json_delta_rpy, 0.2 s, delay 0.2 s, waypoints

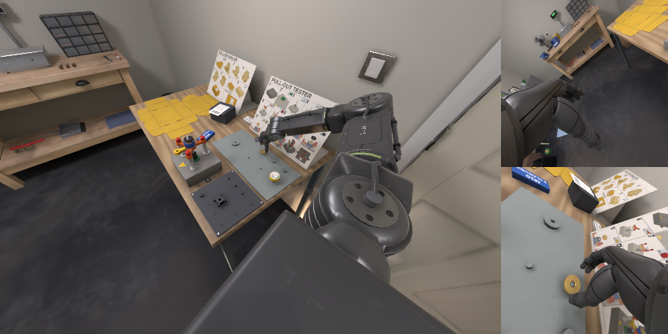R 468 -565 42, 0 0 -100, 82 -58 0, 49, tips 12 9 105, 20 70 106, 6 70 106, -8 34 55, -18 33 50. L 501 201 342, 0 0 -100, -100 0 0, 81, tips 13 10 103, 18 -89 104, 3 -90 105, -11 -90 102, -24 -88 86. Base. Head -48 49. Camera 105 -59 594, 44 -49 -75, -74 -67 0

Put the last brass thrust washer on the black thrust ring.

{"right": {"position": {"x": 1.5, "y": 1.3, "z": -18.0}, "rotation": {"roll": 0.2, "pitch": -0.1, "yaw": -0.4}, "grip": 0.54, "thumb": {"thumb_x": 0.0, "thumb_y": 3.5, "thumb_z": 0.0}, "index": {"index_x": 0.0, "index_y": -3.0, "index_z": 0.0}, "middle": {"middle_x": 0.0, "middle_y": -4.5, "middle_z": 0.0}, "ring": {"ring_x": 0.0, "ring_y": 0.1, "ring_z": 0.2}, "little": {"little_x": 0.2, "little_y": 0.0, "little_z": -0.2}}, "left": {"position": {"x": 0.1, "y": 0.7, "z": -0.1}}, "base": {"forward": 0.1, "left": 0.1, "turn_left": 0.0}, "head": {"pan": 0.9, "tilt": 0.1}}
